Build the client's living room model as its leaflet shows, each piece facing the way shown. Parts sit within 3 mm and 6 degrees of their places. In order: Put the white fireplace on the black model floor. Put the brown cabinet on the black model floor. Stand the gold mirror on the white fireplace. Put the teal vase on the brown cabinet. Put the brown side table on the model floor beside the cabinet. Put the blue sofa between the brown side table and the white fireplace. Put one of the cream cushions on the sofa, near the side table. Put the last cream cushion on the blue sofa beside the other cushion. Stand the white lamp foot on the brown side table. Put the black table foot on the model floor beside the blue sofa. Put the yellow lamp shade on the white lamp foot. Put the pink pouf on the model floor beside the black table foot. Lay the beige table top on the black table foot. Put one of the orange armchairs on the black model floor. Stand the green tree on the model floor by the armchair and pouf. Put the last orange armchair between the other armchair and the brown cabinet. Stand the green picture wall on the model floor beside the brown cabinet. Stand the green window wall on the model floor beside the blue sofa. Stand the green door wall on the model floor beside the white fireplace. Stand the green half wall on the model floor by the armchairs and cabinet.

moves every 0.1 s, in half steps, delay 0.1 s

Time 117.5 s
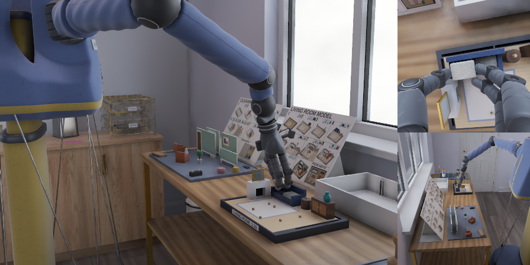C510 R564606606522596515520510403042t500464676i515531678m485527677e473471529

R494508498507498486500
R496510500504498490500
R498514502
R498514502
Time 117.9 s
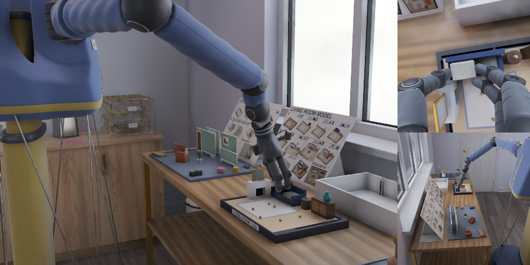C510 R564608606530593518522512403042t500464676i515531678m485527677e468474525

hold
R496504502
hold
hold
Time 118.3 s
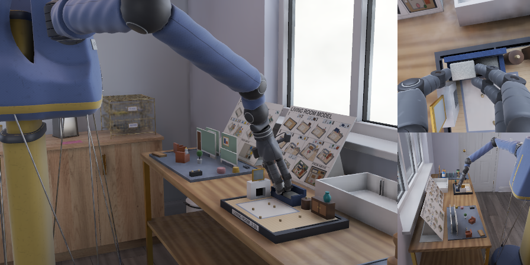C510 R564610606532593518522512403042t500464676i515531677m485527677e468474525

R496496502
R496488502
R496480502e498492498
R498478502e500490500
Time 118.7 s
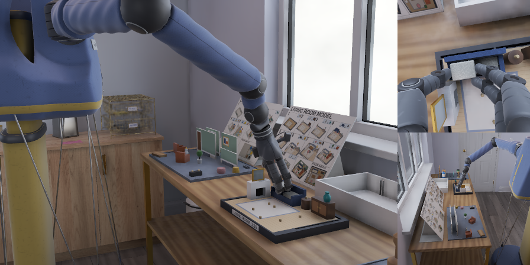C510 R564609606531593519522512403043t500464676i515531678m485527677e467474525

R498484502
hold
hold
hold
R498500502502500492500
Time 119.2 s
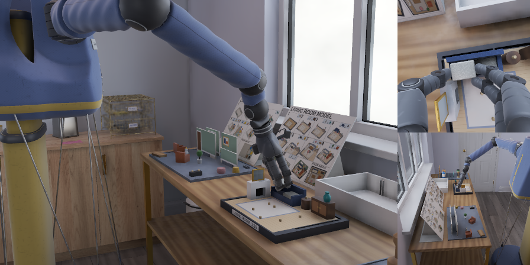C510 R564607606531593519522512403043t500464676i515531678m485527677e467473525

R496502502507500486500
R494508498507500488500
R496510498
R498512502
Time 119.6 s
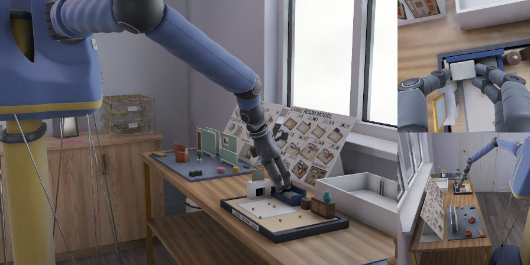C510 R564608606537590522523514404043t500464676i515531678m485527677e463474522

R498512504500500498500
R498506502
hold
hold
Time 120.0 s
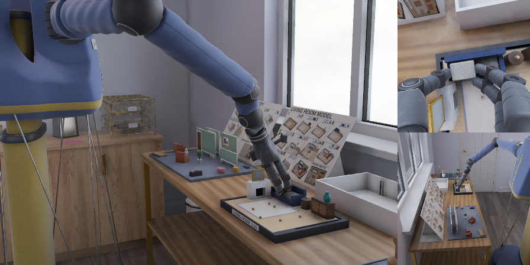C510 R564610606538590522523513404042t500464676i515531677m485527677e463475522

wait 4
Rt500505499i500495499
Rt500502500i500498500
Rt500499500i500501500m500501500
Rt500498500i500502500m500503500
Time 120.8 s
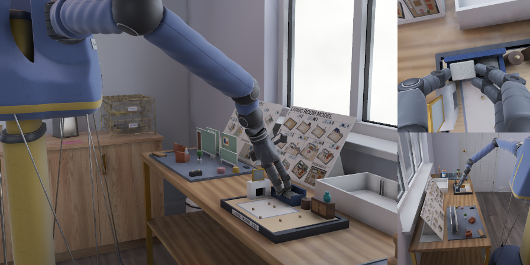C510 R564610605538590521523513404043t500463677i515531677m485527677e463475522

Rt500497500i500503500m500504500
hold
Ri500503501
Ri500504501m500504501
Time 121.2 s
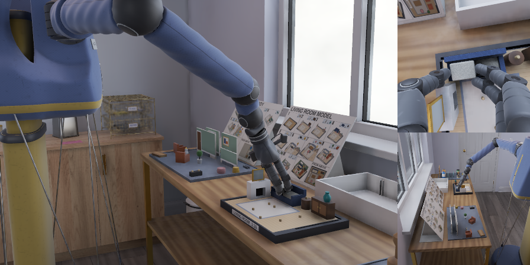C510 R564610606538590522523513404047t500460677i515532677m485528676e463476522

Rt500501500
Rt500502500i500505501m500504501
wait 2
Ri500505502m500504502
Rt500498500i500509502m500508502
R498500502t500497500i500511502m500514502
R498498500i500512502m500516502
R500500500i500512502m500515502
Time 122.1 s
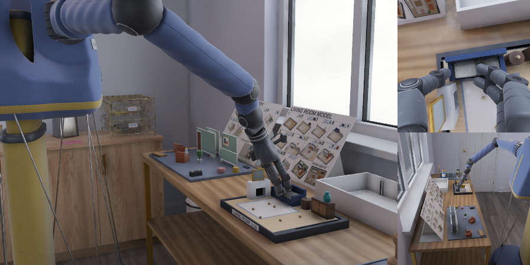C510 R564610606538590522523513404052t500460677i515535677m485535677e463475522

Ri500511501m500511501
Ri500510501
hold
R498500500t500504500i500500501m500500501
R498478500t500512500i500490501m500489500
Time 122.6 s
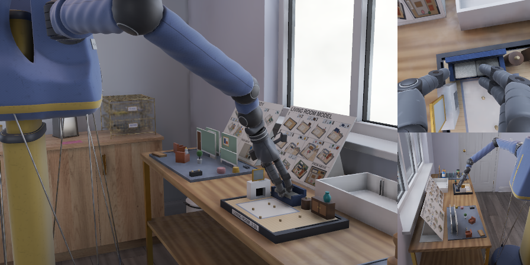C510 R564609606539590521523513404061t500459677i515541678m485544678e463475522

R498450500t500512500i500489500m500488500
R494412510502502500500t500505500i500487500m500487500
R485394523500504502500t500504500i500494500m500494500e482470491
R471412563498508504500i500495500m500494500e516468511
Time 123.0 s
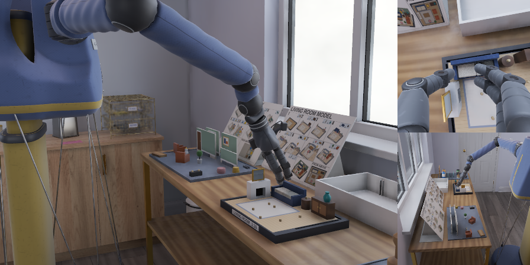C510 R563597607539590522522514403038t500470677i515530678m485532679e459473520

R456448598496514508500t500502499i500499499m500498499e551474534
R449478620494518510500t500504499i500496499m500496499e578480555
R447492624494518510500t500501500i500498500m500499500e593486570
R443496626496518510500t500504499i500497499m500497499e601486582
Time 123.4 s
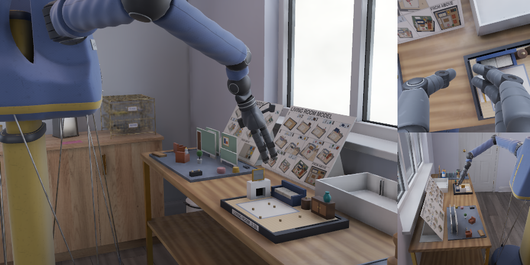C510 R554588627537592516511512401031t500473676i515526678m485528678e468467526

R441496626496518508500t500505499i500496499m500496499e604482595
R441498624496518508500t500499500i500501500m500498500e604482607
R443496624498518510500t500497501m500500501e601486616
R443496624498518510500e597488626
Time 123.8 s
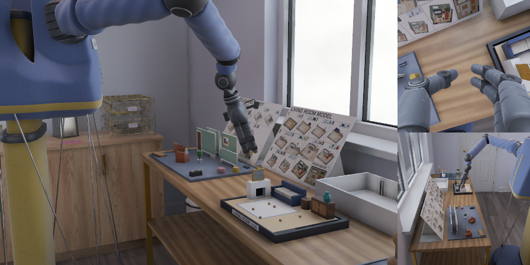C510 R542588653533594509497511401026t500476676i515524677m485525677e490463545

R443496624498518510500e592486638
R443498622496518510500
R445496622498518508500
R445496624498518508500
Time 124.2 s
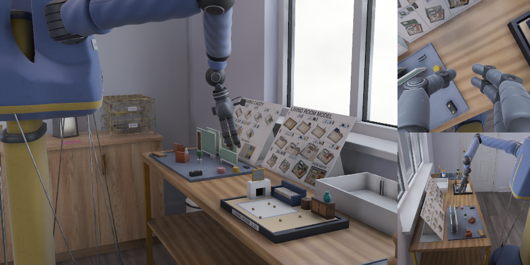C510 R531587679527596503483508402031t500473676i515526678m485526678e510460575

R443498622498518510500e554500646
R445496622498516510500e542498642
R445498622500516508500e532504638
R443498622500518508500e524510635
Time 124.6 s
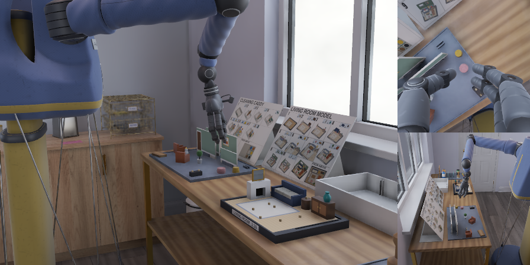C510 R519588705521598499470505405031t500473676i515526678m485526678e522460607

R445494622500518510500
R443500620500516510500
R445498622502516508500
R445498620502516508500e495504624
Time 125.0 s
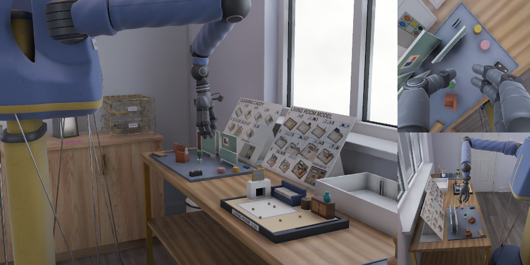C510 R508588731514599497458503409031t500473676i515526678m485526678e526462637

R445498616502516508500e486476628
R445496618502516508500e481470623
R445496620502518508500e475468619
R447498618504518508500e473490607
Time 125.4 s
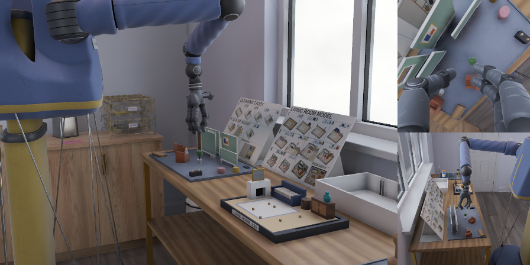C510 R496588756507600496446500416031t500473676i515526678m485526678e524459665

R449498612504516508500e476510589
R458498590504512506500e481524567
R467500571502510504500e484522553
R472506557502508504500
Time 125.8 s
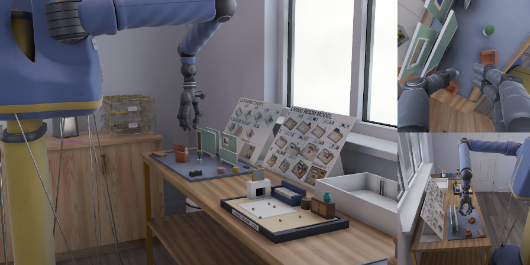C510 R486588778502600496438498422031t500473676i515526678m485526678e518459686

R474514553502506504500
R478526545504506502500
R483538533502506502500
R489548520
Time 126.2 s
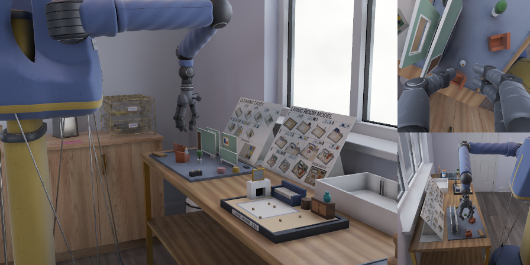C510 R482592789499600497434497425031t500473676i515526678m485526678e515464696

R496554508502500500500
R496554502
R498546500
R498528498
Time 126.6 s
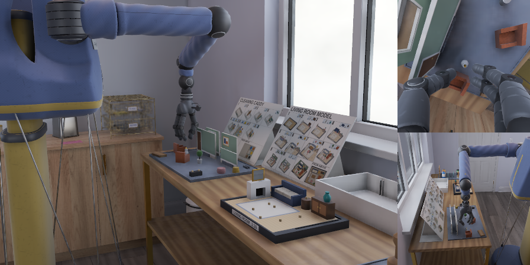C510 R481604790498600498433497426031t500473676i515526678m485526678e514473699

R498510500
hold
hold
hold
hold
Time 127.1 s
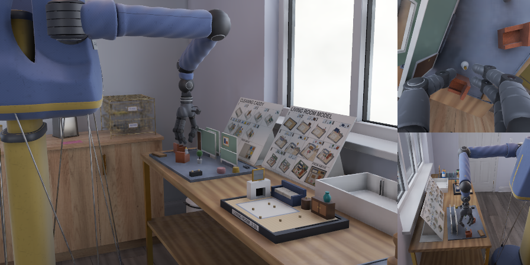C510 R481606790498600498433497426031t500473676i515526678m485526678e514476699

hold
R498498498
hold
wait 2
R496514500
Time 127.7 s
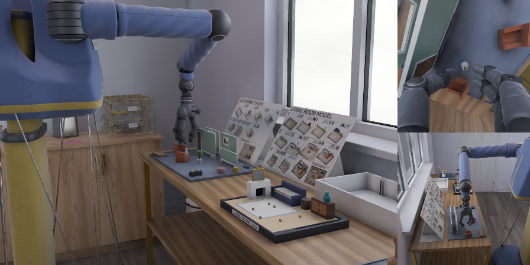C510 R481606790498600498433497426031t500473676i515526678m485526678e514476699

R494530500
R494540500
R498538500
R498538500e496524506
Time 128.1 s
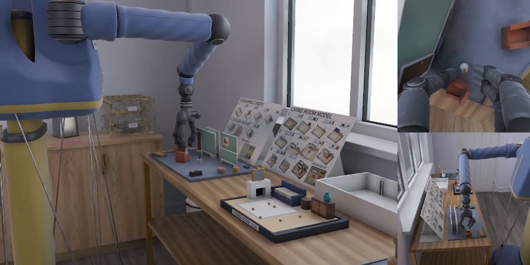C510 R480613790498600498433497426031t500473676i515526678m485526678e513480700

R498538500e496522504
R498530500
R500520500
R498510500
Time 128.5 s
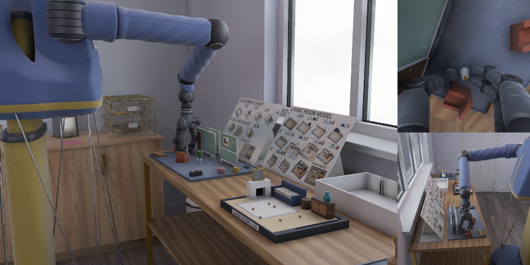C510 R481621790498600498433497426031t500473676i515526678m485526678e512484701

Rt500503501i500496500m500495500
Rt500510501i500489500m500488500
Rt500502500i500498500m500497499
Rt500509497i500494498m500493498
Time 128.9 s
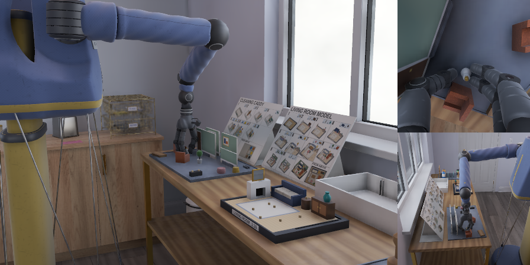C510 R481621790499600499433498426021t500477677i515520678m485520678e512485701

R494506498t500515494i500490496m500490496
Rt500516495i500488497m500488497
hold
Rm500494498
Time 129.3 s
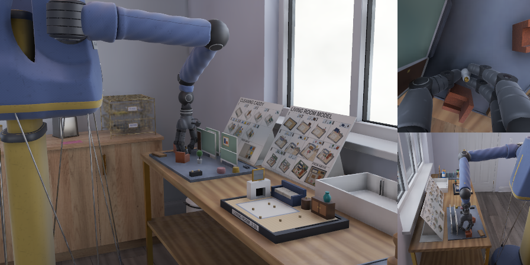C510 R481621790499600498433498426009t500484674i515517677m485514676e512485701

R496500500i500491497m500493498
R496492500t500510497
R496480500
R498472500
R498472500t500511495i500489496m500492497
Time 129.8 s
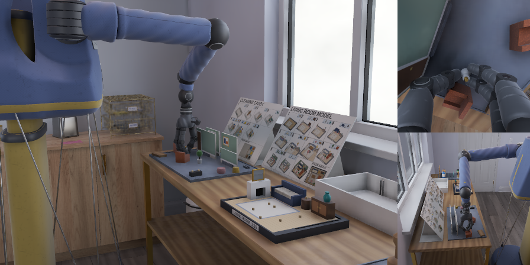C510 R480619790498600498433498426008t500484675i515516677m485514677e512484701

hold
R498492500
hold
R500498500
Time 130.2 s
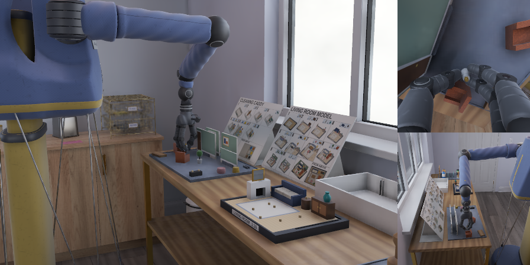C510 R480616790498600498433498426008t500485675i515516677m485514677e513482701

hold
R498498500
R498484498
R500458496
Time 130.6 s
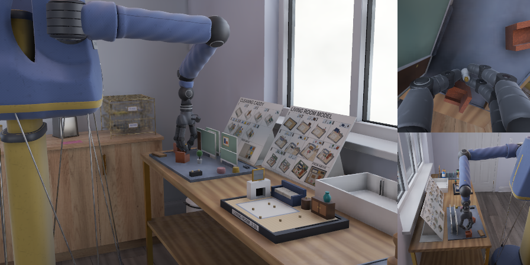C510 R480616790498600498433497426008t500485675i515516677m485514677e513482701

R507430482
R518408457500502500500
R533412427
R548434404498504500500e536446399
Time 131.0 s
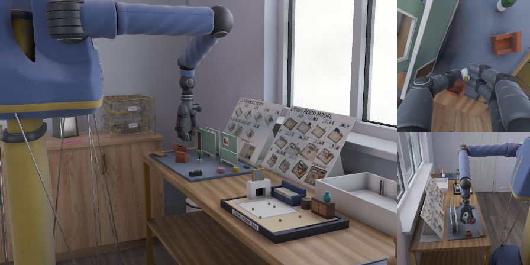C510 R483600784499600499433498426008t500485675i515516677m485514677e516473694

R555464388498504502500e535464387
R557482380498504502500e533476375
R557494378498504500500e527486375
R557498380498504500500e519490379
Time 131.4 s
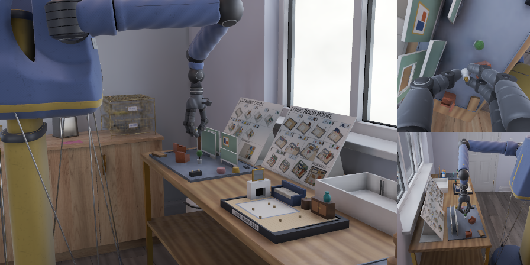C510 R495594760499600499431498428008t500485675i515516677m485514677e523464670

R555498382498504502500e513490378
R555498382498504502500e507490378
R557498380498504500500e503490374
R557498382498504500500e497492378
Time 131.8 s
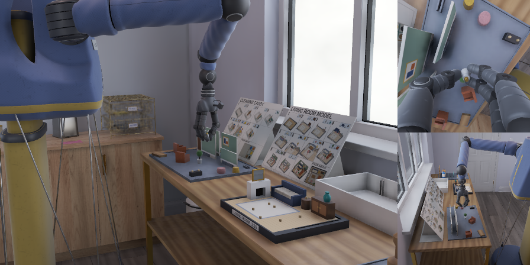C510 R508594734498600498429498430008t500485675i515516677m485514677e526461643

R557498382498506500500e491492380
R557500382e485494381
R557496382498504500500e479492381
R557498382498504500500e475492385
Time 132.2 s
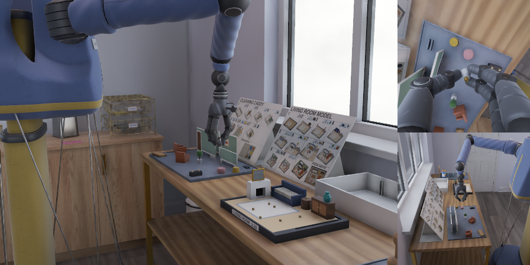C510 R520594708498600498426497432008t500485675i515516677m485514677e524459617

R557496382498504500500e471494389
R557498382498504500500e468494397
R557498382498504500500e466496402
R557496384498504500500e464496408
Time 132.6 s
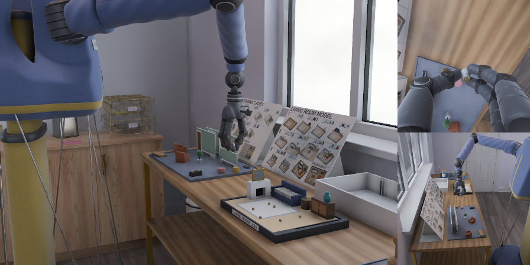C510 R533594682498600498424497435008t500485675i515516677m485514677e518457593

R557498382498504498500e462498414
R555498382500504498500e458500414
R557496382500504500500e459500424
R557496382498506500500e461500432
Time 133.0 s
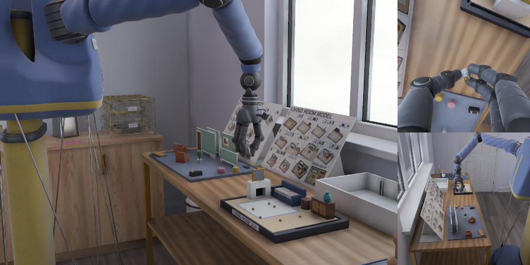C510 R546594656498600498423497437008t500485675i515516677m485514677e509456574

R557496382e463504438
R557496382498504498500
R557496382498504498500e463530440
R557498382498504500500
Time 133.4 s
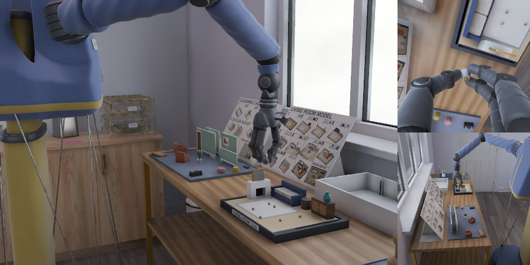C510 R558594630497600498421497439008t500485675i515516677m485514677e500456560

R551498390498504500500
R544496408498504498500
R535496425498504498500
R529496441
